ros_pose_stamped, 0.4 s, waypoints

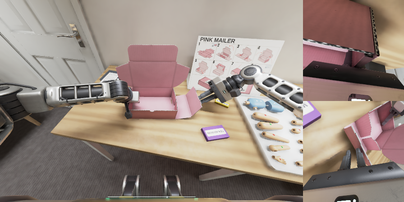R 456 -242 868, 1 70 -72, 27 69 67, 17. L 488 111 828, 53 -1 -85, 2 100 0, 10. Base. Head 0 49. Camera 118 0 1247, 66 0 -75, 0 -100 0
right_pose: {position: {x: 0.4563, y: -0.2419, z: 0.8680}, orientation: {x: -0.128, y: -0.917, z: -0.373, w: 0.048}}
right_gripper: {position: 0.0170}
left_pose: {position: {x: 0.4881, y: 0.1107, z: 0.8281}, orientation: {x: 0.008, y: 0.962, z: -0.002, w: 0.275}}
left_gripper: {position: 0.0096}
base: {forward: 0.0000, left: 0.0000, turn_left: 0.000}
head: {pan: 0.000, tilt: 0.849}

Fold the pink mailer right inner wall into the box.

right_pose: {position: {x: 0.4575, y: -0.1688, z: 0.9001}, orientation: {x: -0.101, y: -0.887, z: -0.448, w: 0.044}}
right_gripper: {position: 0.0566}
left_pose: {position: {x: 0.4883, y: 0.1098, z: 0.8272}, orientation: {x: 0.011, y: 0.962, z: -0.003, w: 0.273}}
left_gripper: {position: 0.0084}
